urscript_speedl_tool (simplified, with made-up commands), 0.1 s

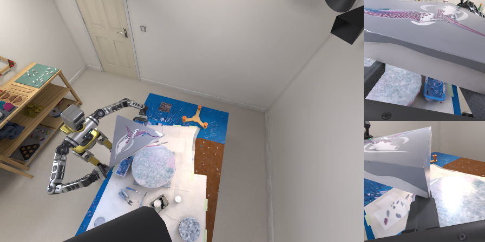R -471 1370 434, 75 15 65, 66 -8 -74, 0. L -318 1371 819, -17 23 -96, -98 7 19, 110. Base. Camera 2489, 6 83 55, 100 -7 0

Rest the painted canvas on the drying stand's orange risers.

right: speedl(in_tool([0.000, 0.000, 0.000, 0.00, 0.00, 0.00]), a=5)
right: rq_move(254)
left: speedl(in_tool([0.000, 0.000, 0.000, 0.00, 0.00, 0.00]), a=5)
left: rq_move(0)
set_base([-0.022, 0.000, -0.11])
